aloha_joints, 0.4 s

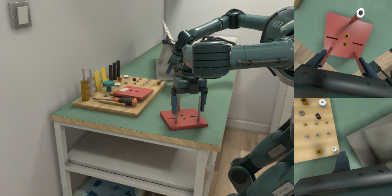R joints 91 44 -104 96 -120 72 56, 571 -254 874, 43 -20 -88, 2 -97 23, 0. L joints 93 45 -104 120 -94 79 18, 378 157 869, 0 0 -100, -83 -55 0, 100. Torso joints 356. Base. Camera 203 1104 1310, 31 -87 -39, -94 -34 1
[1.619, 0.788, -1.812, 2.091, -1.643, 1.376, 0.323, 0.91, 1.584, 0.763, -1.821, 1.671, -2.091, 1.258, 0.981, 0.00, 0.356, 0.000, 0.000, 0.000]

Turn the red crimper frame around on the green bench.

[1.636, 0.797, -1.828, 2.065, -1.625, 1.359, -0.025, 0.82, 1.586, 0.764, -1.820, 1.672, -2.090, 1.259, 0.980, 0.00, 0.355, 0.000, 0.000, 0.000]
